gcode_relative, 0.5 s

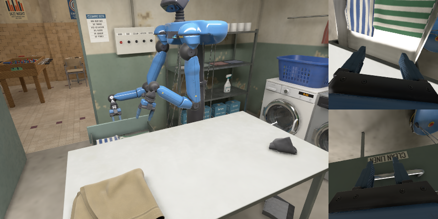R 528 -176 749, 0 57 -82, -100 0 0, 44. L 392 165 921, 37 -6 -93, -93 0 -37, 80. Base. Camera 702 1313 1476, -35 -85 -39, -92 39 -3

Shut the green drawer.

T1 G91 G1 X-1.4 Y6.8 Z-2.6
T2 G91 G1 X-0.7 Y0.5 Z0.0
